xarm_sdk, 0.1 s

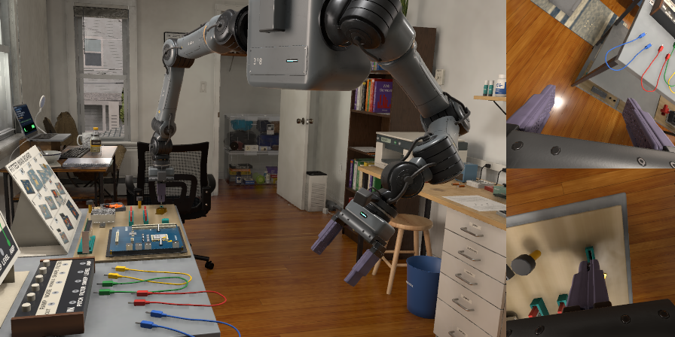R 52 -712 54, 0 -1 -100, -92 39 0, 2. L 192 330 171, 53 -28 -80, -8 -96 28, 94. Camera 858 932 517, -60 -78 -18, -80 60 3
right.set_servo_cartesian([52.1, -711.7, 53.7, -179.8, -0.3, -112.8])
right.set_gripper_position(18)
left.set_servo_cartesian([191.6, 329.9, 171.1, 160.7, -32.1, 5.9])
left.set_gripper_position(850)

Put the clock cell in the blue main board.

right.set_servo_cartesian([80.2, -676.6, 66.8, -180.1, 0.5, -112.8])
right.set_gripper_position(0)
left.set_servo_cartesian([191.8, 330.5, 171.3, 160.8, -32.1, 5.9])
